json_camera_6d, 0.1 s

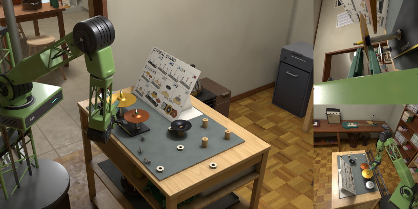R -194 -6 1841, 27 -55 79, 2 82 57, 16. Base. Camera 1805, 0 -87 -50
{"arm": {"position": [-0.194, -0.006, 1.841], "rotation": [0.963, 0.139, -0.229, 0.016, 0.823, 0.568], "gripper": 0.016}, "base": [0.000, 0.000, 0.000]}

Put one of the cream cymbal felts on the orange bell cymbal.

{"arm": {"position": [-0.197, 0.001, 1.829], "rotation": [0.963, 0.139, -0.229, 0.016, 0.823, 0.568], "gripper": 0.016}, "base": [0.000, 0.000, 0.000]}
